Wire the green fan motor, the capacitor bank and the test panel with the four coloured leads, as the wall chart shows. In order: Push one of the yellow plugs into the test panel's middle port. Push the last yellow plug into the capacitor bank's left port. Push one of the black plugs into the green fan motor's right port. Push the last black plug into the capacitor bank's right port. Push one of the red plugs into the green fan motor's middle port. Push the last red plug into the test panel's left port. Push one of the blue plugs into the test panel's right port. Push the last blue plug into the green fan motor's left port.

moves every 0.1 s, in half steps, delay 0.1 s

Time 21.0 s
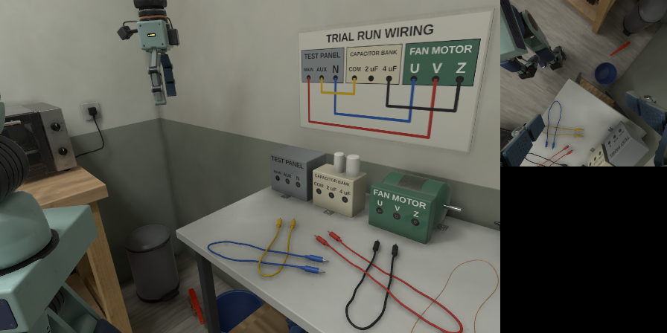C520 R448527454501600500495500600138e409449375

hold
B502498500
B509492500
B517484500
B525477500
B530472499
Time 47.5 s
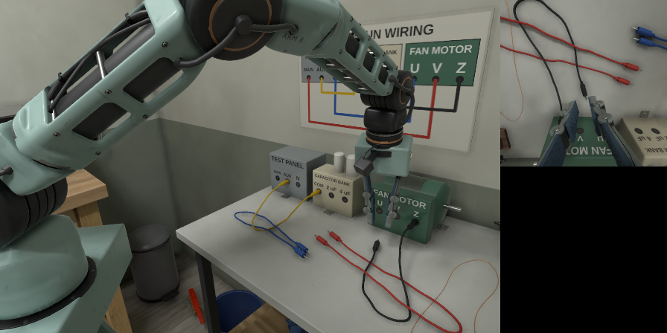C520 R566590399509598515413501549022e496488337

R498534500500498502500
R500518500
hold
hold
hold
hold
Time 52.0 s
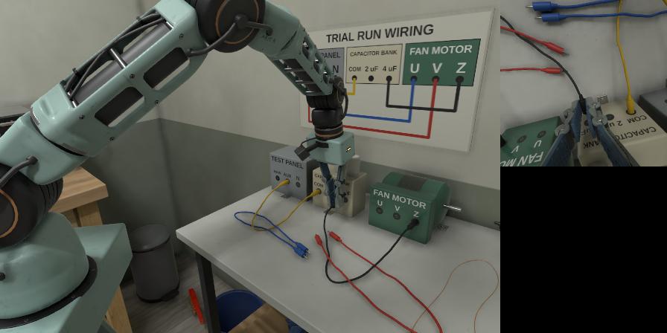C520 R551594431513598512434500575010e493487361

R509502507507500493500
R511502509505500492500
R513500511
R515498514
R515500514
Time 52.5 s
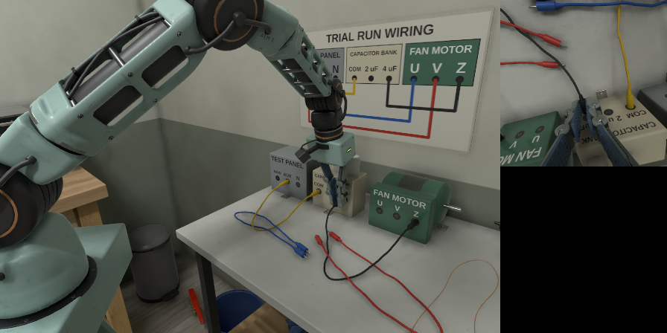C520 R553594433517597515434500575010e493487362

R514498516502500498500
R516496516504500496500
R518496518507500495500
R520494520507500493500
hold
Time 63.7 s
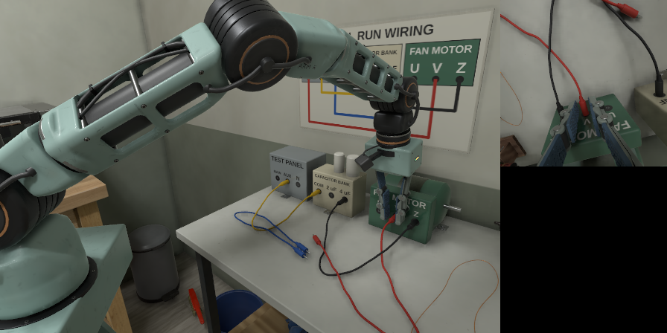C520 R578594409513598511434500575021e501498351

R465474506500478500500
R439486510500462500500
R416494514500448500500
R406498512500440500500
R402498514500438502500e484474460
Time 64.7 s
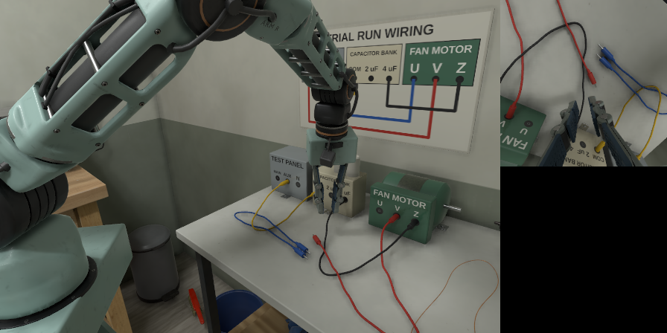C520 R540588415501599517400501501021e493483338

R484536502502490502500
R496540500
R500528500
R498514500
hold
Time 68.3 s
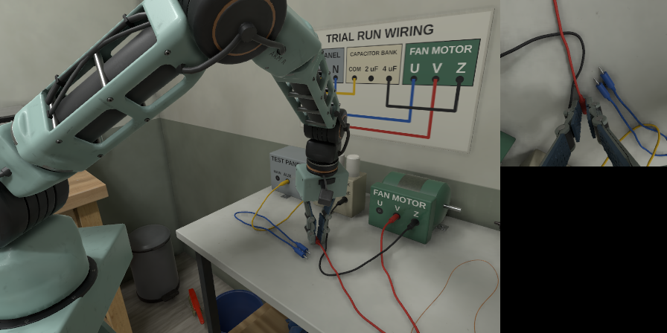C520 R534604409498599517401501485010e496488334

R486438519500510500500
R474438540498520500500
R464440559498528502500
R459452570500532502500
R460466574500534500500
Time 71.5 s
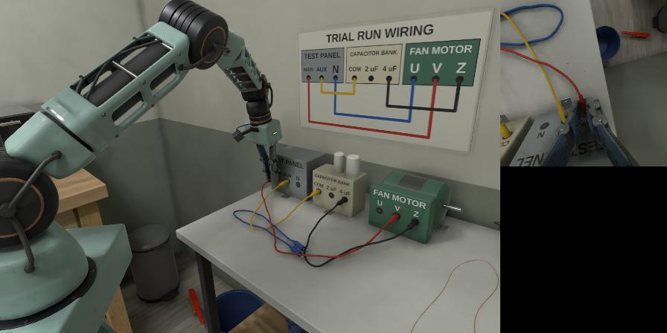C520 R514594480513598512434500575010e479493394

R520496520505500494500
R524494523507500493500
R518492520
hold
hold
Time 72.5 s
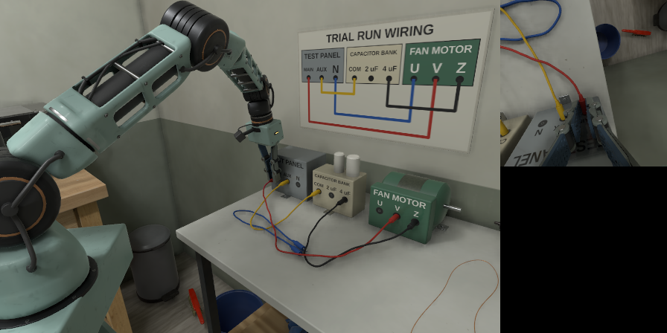C520 R515595481514598513434500575010e479494395

hold
R496498498500500502511
hold
hold
hold
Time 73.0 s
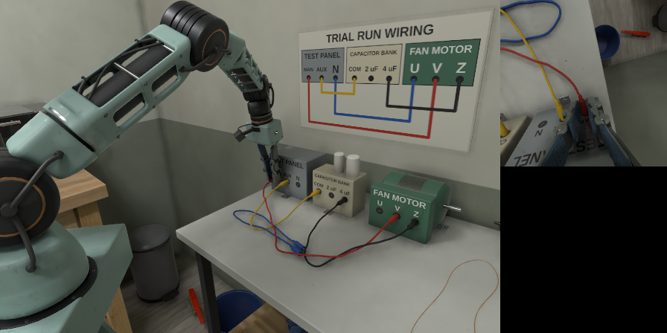C520 R514594481513598512434499575021e479494395

R500498500
R500488500
R500476498
R501472486500508500500
R503474472500520500500
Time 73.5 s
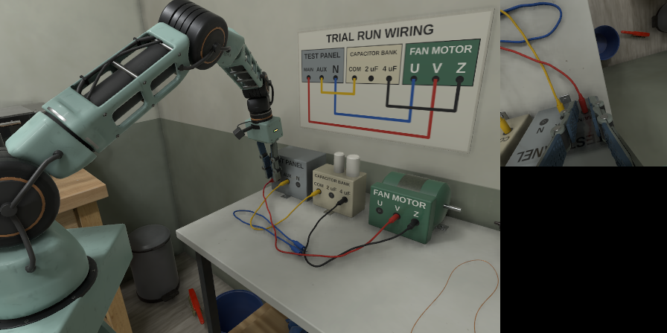C520 R514592481513598512434500575022e478493394

R503484452500536500500
R505494434500550500500
R506500422498556500500e485458470
R506500420498558500500e487462473
R506500422498558502500
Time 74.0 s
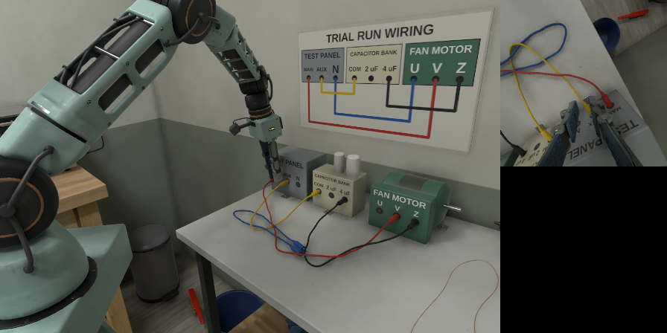C520 R515588466517598507465499594022e475482388

R506500424498558502500
R506500424498558500500
R506500422498558500500
R506498422498556502500
R508500422500556502500
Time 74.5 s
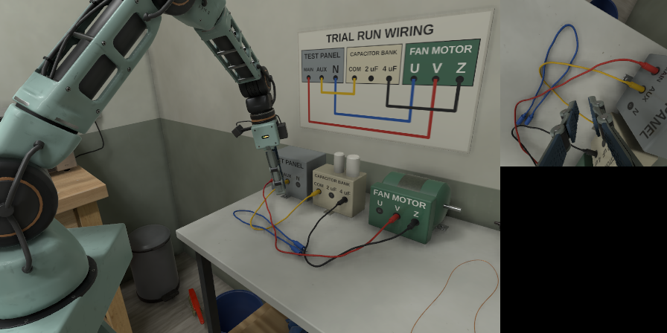C520 R517588445518598497519499598022e470473381

R508500420500558500500
R508500420498558500500
R508500422498558502500
R508500424498556502500
R507500432498550500500
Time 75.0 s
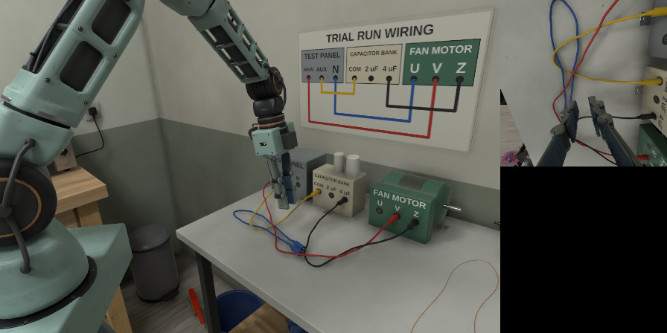C520 R519588423513599489568500574022e467468376

R506506444498540500500
R503522466500524500500
R501536486500510500500
R500538498e519518508
R500530500
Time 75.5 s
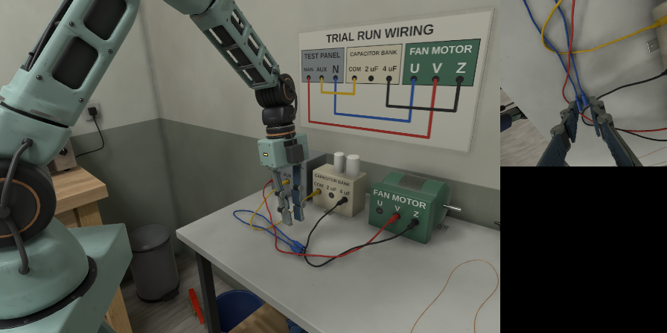C520 R521592411509599485587500549022e467467374

R500514500500500500500
hold
hold
hold
R502506498506502503496
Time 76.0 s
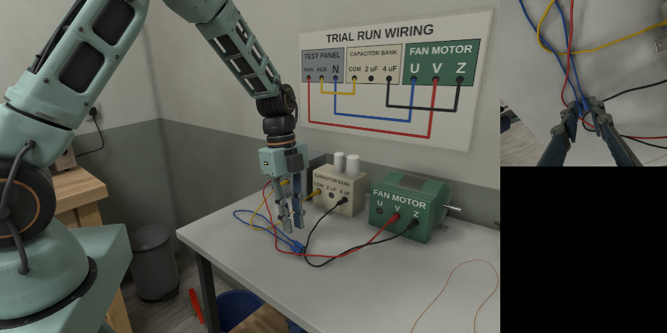C520 R520596411509598485587500549022e469469375

R502514496512502505500
R505520494513502507500
R504522496513504507500
R504522498512504505500
R502520498508502503500
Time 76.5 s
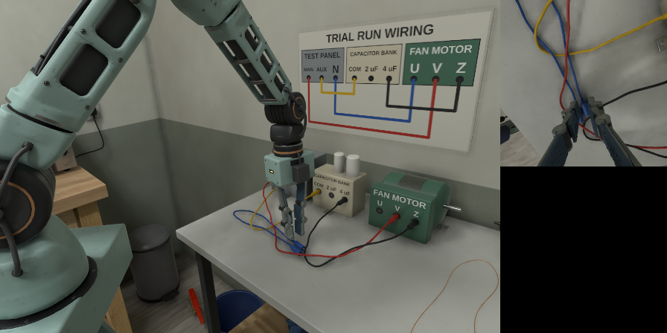C520 R521601410503600495588500547018e473470371

R500516498
R500510500
R504502502
R506500505
R510500505
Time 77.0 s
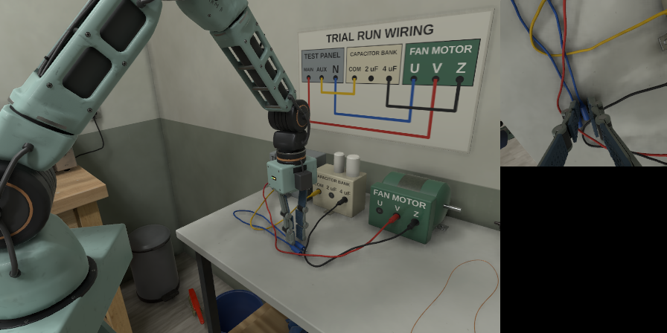C520 R522604410502600497589499547018e476472370

R512500505
R512500505
R508500505
hold
R502502500
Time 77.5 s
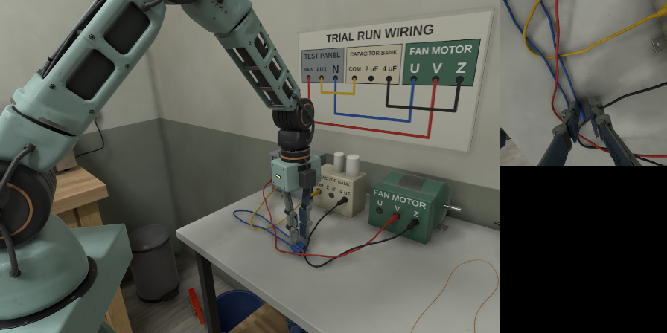C520 R524604412502600497588499547018e477473370

hold
hold
hold
R500498500
R500494500
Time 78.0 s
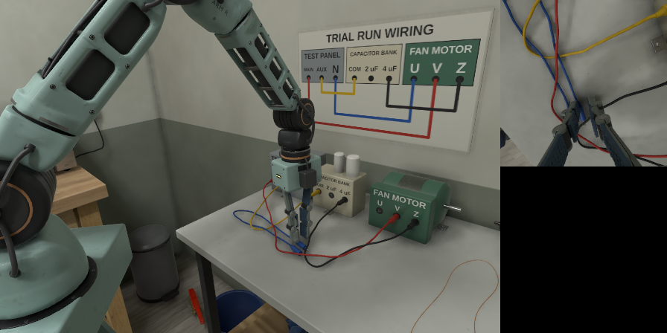C520 R524604412502600497588499547018e477473370

R494494499
R490498497
R492500497
hold
hold
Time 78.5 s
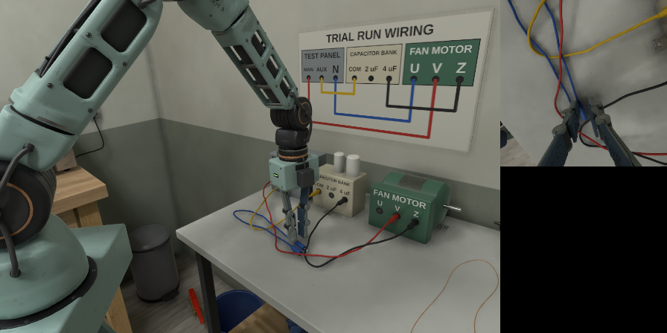C520 R523603411502600497588499547018e476472370

hold
R498504498
R494506497
R494508497
R498506500
R504504500
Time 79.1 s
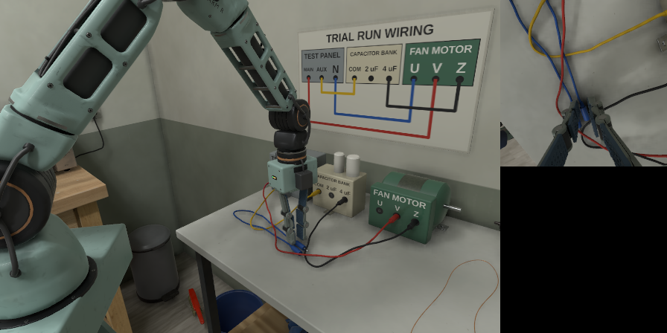C520 R522604411502600497588499547018e476472370

R508502503498500500500
R508504505494500497500
R508506505490500495500
R508506503485500492500
R510508499483500490500
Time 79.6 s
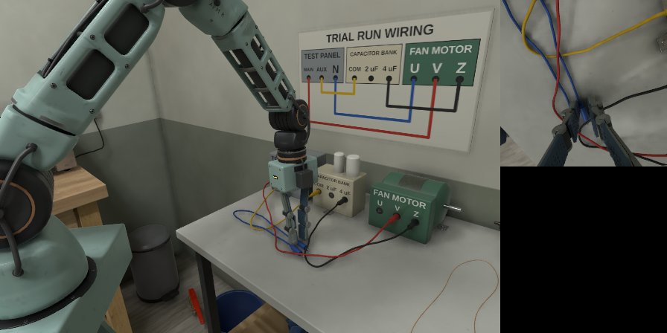C520 R523604411504600493588500547018e476473373

R509508491489500493500
R512508485
R509504487
R505500492
R500500496
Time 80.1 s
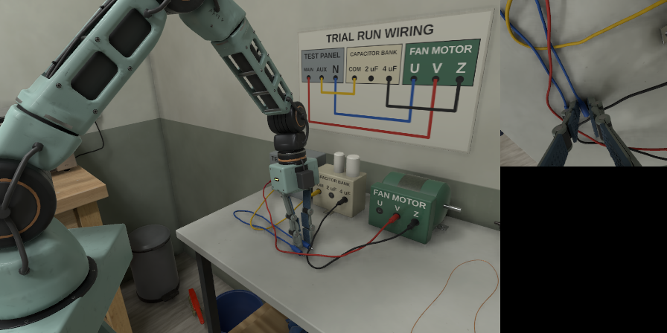C520 R526606409508598485588500547018e474475378

R500500498
hold
hold
hold
R500500498
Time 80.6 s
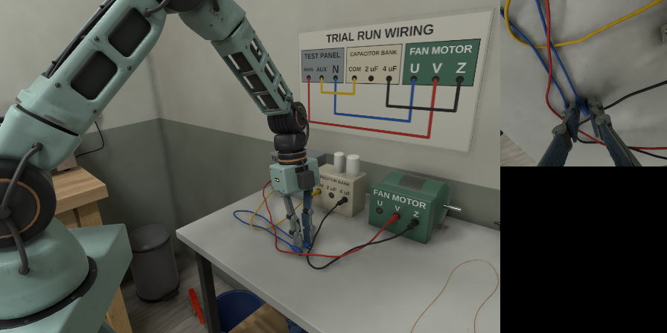C520 R526606409508598485588500547017e474475378

R502500498500500500482
R502500498
hold
hold
hold
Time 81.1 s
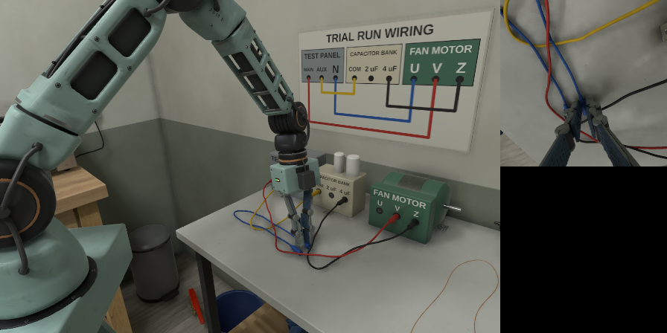C520 R526606409508598485588500547011e475475378

hold
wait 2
R500480500
R500456502500498500500
R497442508500492500500
R494438516500482500500
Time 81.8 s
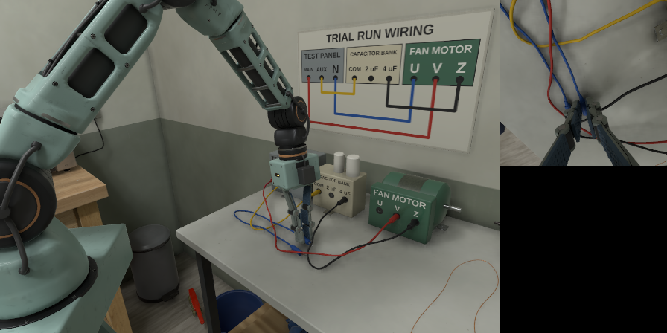C520 R526603409508598485588500547010e473473376

R493444531500464500500
R489452545500448500500
R488472555500438500500e495494491
R490488559500436500500e506502497
R492500559500436500500
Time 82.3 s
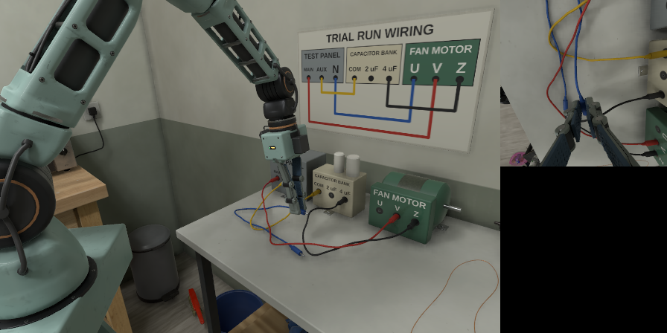C520 R524588418514598489564499577010e468467373

R492500561502436500500
R494500562502436500500
R497500564500436500500
R499502564500438502500
R501500568502436500500
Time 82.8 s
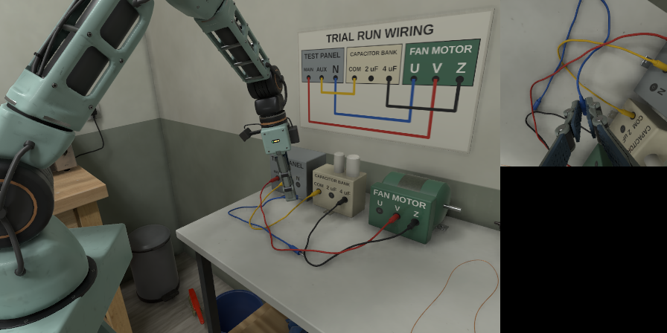C520 R522588435518598498509500600010e471470374

R503500569502436500500
R503500571502436500500
R505502569502438500500
R508506563502442500500
R505518545500460500500
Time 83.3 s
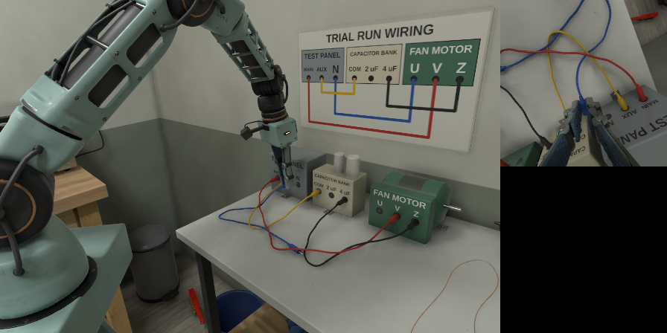C520 R523588454515599508451500587010e479479378

R503530526500478500500
R501528512502490498500
R500522502
R498512498
R500504500
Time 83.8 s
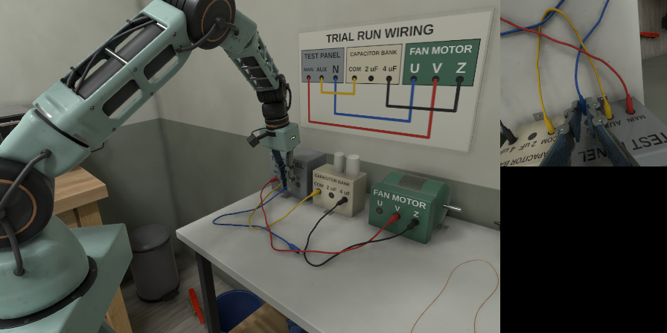C520 R524594461513598512434500575010e483485381

hold
hold
R504500504
R509500509
R513500511
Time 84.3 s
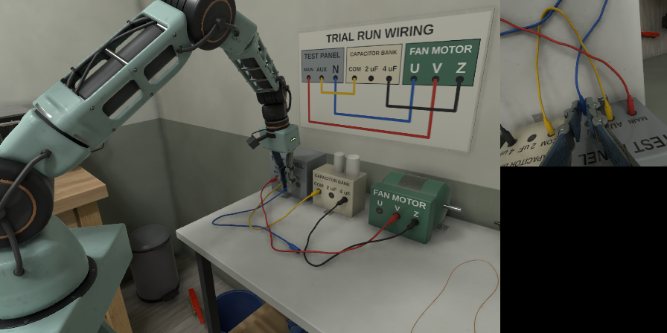C520 R524594461513598512434500575010e483486382

R513500511
R513500511
R513500511
R514496516502500496500e508512503
R516496516505500494500e506508501
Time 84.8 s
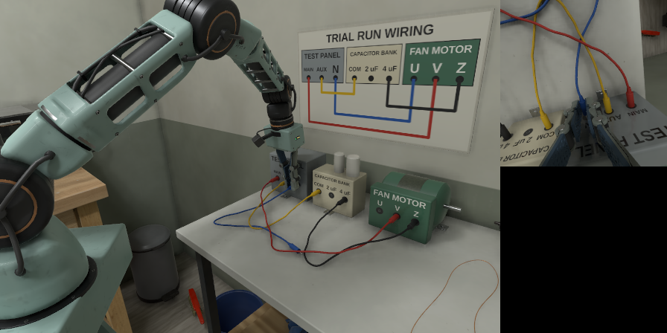C520 R527595464513599511434500575010e484490384

R518494518507498495500
R520492520507498495500
R518492518507500495500
hold
hold
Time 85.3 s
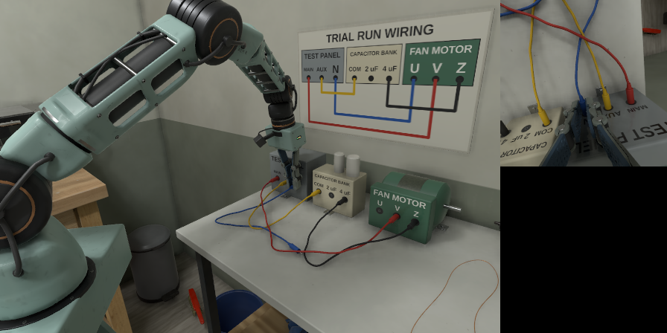C520 R529595465514598512434500575010e485491384

R507494509504500498500
R496496500502500500500
R494496497500500500500
hold
hold
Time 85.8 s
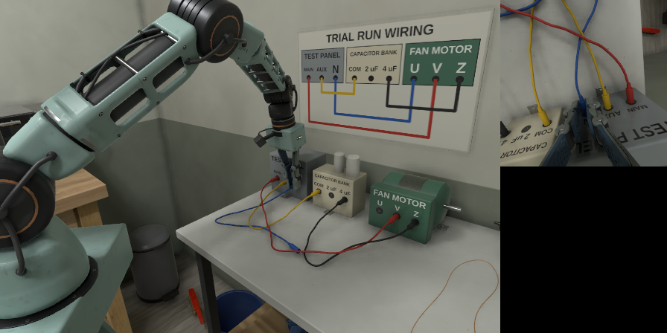C520 R529595465514598512434500575010e485490384

R498498500
hold
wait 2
R500500500
hold
hold
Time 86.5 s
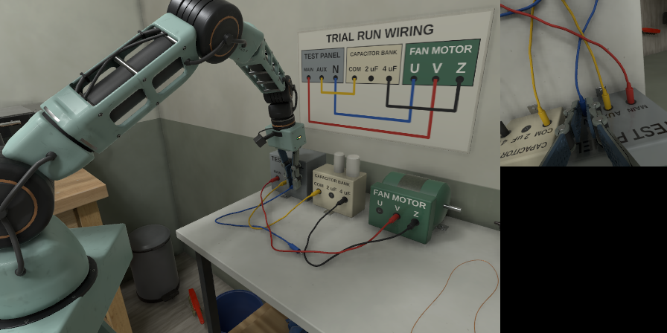C520 R529595465514598512434500575010e485491384

hold
R500500500500500500511
hold
hold
hold
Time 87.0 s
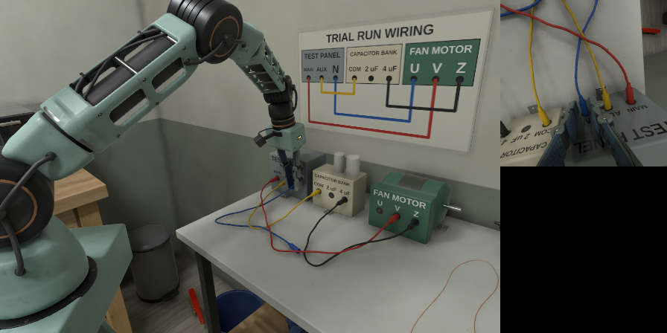C520 R529595465514598512434500575021e485491384

hold
R498490500
R496476500
R495470491500506500500
R496472483500514502500
R493480467500528502500
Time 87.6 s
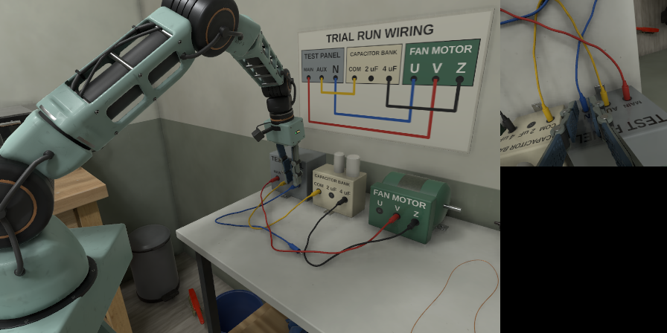C520 R528591464514598512435500576021e484488383

R491490453500546500500
R488498442498556500500
R486500440498558500500
R488500438498558500500
R488498438500558502500
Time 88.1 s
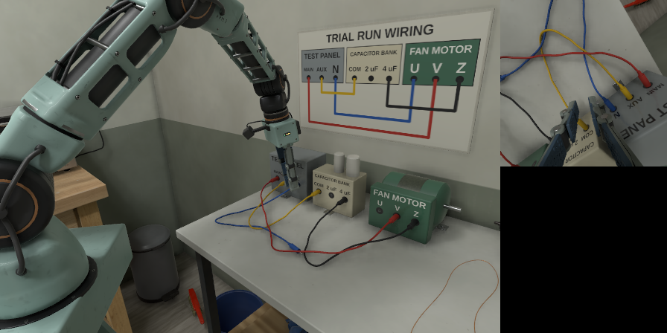C520 R525588450518598504477500597021e477478379

R488500438500558502500
R488500438498558500500
R488500440498558500500e483480490
R488500438498558502500
R490500437498558502500
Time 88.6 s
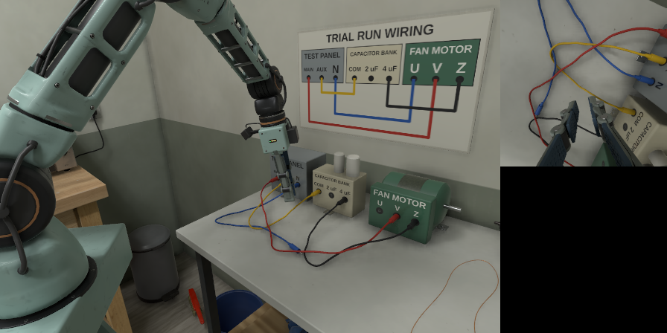C520 R522588433517598495531499595021e470471376

R488500438498558500500
R488500440498558500500
R490500441500558500500
R492500443500554500500
R491502451498546502500
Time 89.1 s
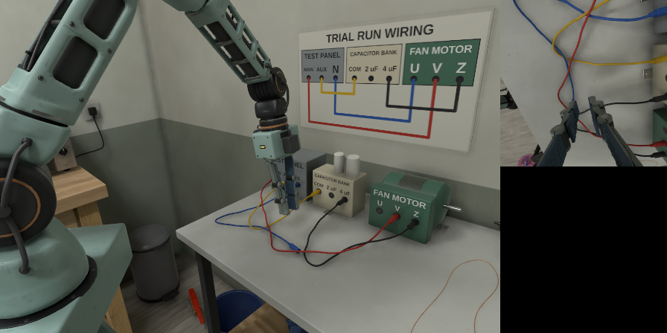C520 R519588417512598487576499565021e466466374

R494516465498532502500
R497532486500516500500
R498538496
R500532498
R500520500
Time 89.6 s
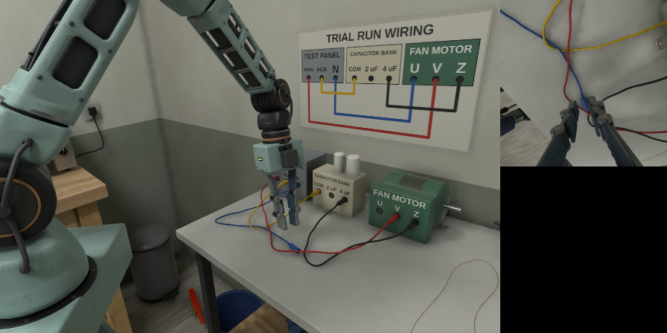C520 R518594410508599485588500548021e466466374

R500508500
R500502500
R500500500
hold
R500508500
R502520498
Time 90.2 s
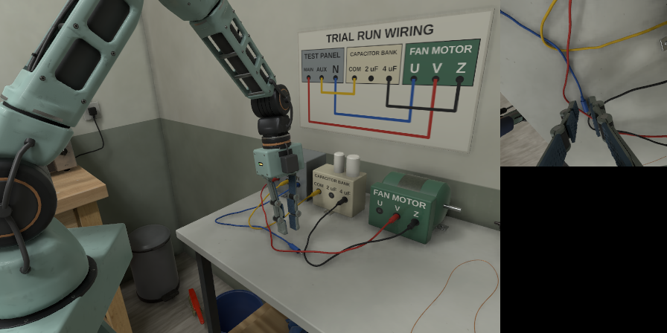C520 R518596410508599485588500548021e467468375

R502532496500502500500
R502534498500502498500
R500528500
R500520500
R503512494
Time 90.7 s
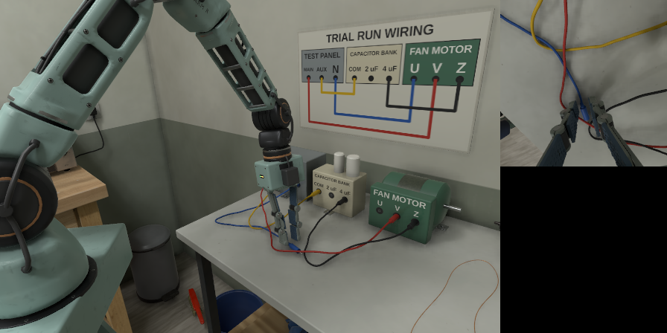C520 R518604410509598485588499547021e470471378

R507504487
R510500481
R510500481
R507502487
hold
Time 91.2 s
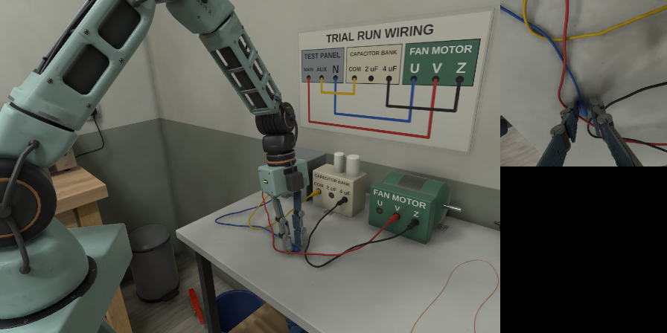C520 R520605406509598485588499547022e471471377

R500500498
hold
hold
hold
R500500500500500500478
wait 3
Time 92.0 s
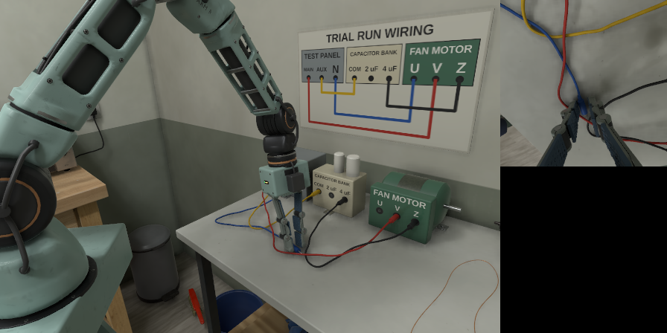C520 R520605406509598485588499547015e471471376

hold
hold
hold
hold
R499490510500492500500e501498492
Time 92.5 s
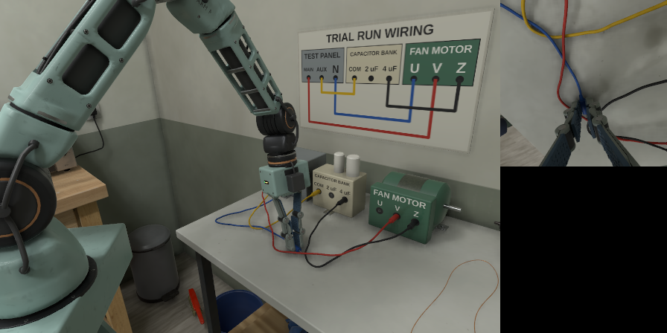C520 R520605406509598485588499547010e471471376

R498476520500480500500
R508462519500462500500
R519452514500448500500
R533450509500440502500
R541456508500436502500
